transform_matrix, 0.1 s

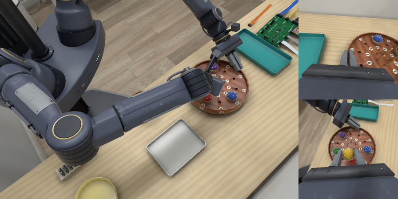R 633 34 131, 19 64 -74, 96 -28 0, 38. L 735 180 47, 65 -53 -54, -63 -78 0, 5. Camera 611 -417 760, -22 45 -87, 95 29 -10
right matrix: 0.209 0.960 0.188 0.633 0.712 -0.281 0.643 0.034 0.670 0.000 -0.742 0.131; gripper: 0.038
left matrix: 0.426 -0.626 0.653 0.735 -0.339 -0.780 -0.527 0.180 0.839 0.003 -0.544 0.047; gripper: 0.005

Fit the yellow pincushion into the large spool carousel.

right matrix: 0.095 0.992 0.084 0.619 0.735 -0.127 0.666 0.040 0.671 -0.001 -0.741 0.131; gripper: 0.029
left matrix: 0.428 -0.618 0.659 0.736 -0.334 -0.786 -0.520 0.180 0.840 0.003 -0.543 0.047; gripper: 0.000
